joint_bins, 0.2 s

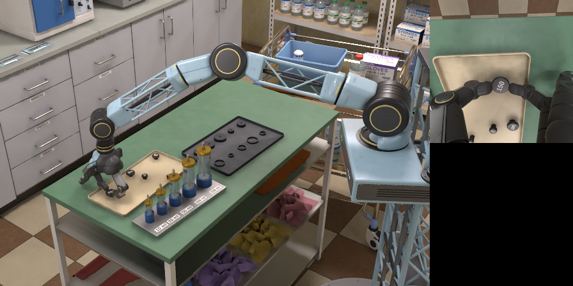R joints 14 75 29 52 -33 60 49, 954 -35 20, 0 0 -100, 80 -60 0, 30, tips 0 -29 158, 30 120 161, 0 24 160, -30 124 157. Torso joints 626. Camera 464 1643 1300, 6 -84 -53, -100 -7 0

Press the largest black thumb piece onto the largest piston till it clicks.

128 128 128 128 128 128 128 24 128 131 127 128 121 133 128 125 127 128 126 130 128
